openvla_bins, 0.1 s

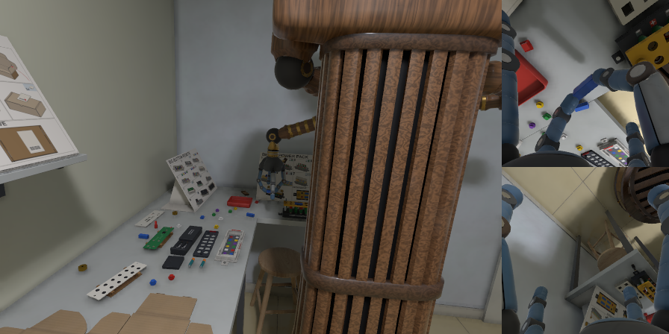R 740 12 1259, -4 97 22, -100 -6 8, 195, tips 0 -110 179, 109 0 179, 0 109 179, -109 0 179. L 104 118 1425, -5 97 23, 100 4 3, 35, tips 0 27 178, 123 0 175, 0 -28 178, -116 0 176. Base. Camera 553, 4 -97 -23

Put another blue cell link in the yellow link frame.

128 128 128 128 128 128 255 128 128 128 128 128 128 128 128 128 128 128 128 138 128 125 129 130 128 27 128 128 128 128 128 128 128 128 128 128 128 128 128 128 128
